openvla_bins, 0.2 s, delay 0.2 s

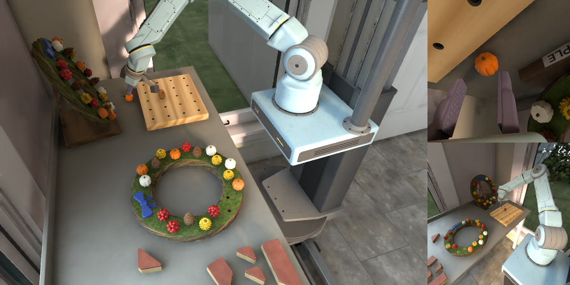R -312 -189 1160, -37 59 71, -25 68 -69, 40. Base. Camera 724, 0 -72 -69

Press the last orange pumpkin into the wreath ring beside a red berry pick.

124 135 136 128 128 128 143 128 128 128
